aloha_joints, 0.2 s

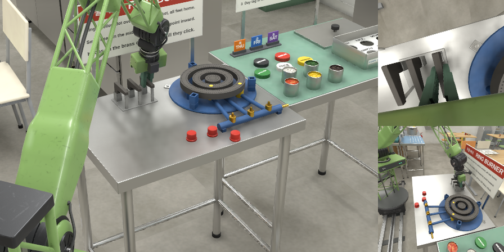R joints -8 48 90 18 32 -59, 978 163 843, 17 19 -97, 78 -62 2, 11. Torso joints 577. Base. Camera -737 -646 1842, 80 30 -52, 36 -93 0
[-0.132, 0.832, 1.576, 0.322, 0.556, -1.028, 0.11, 0.577, 0.000, 0.000, 0.000]

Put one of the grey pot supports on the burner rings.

[-0.131, 0.814, 1.566, 0.309, 0.583, -1.013, 0.00, 0.577, 0.000, 0.000, 0.000]
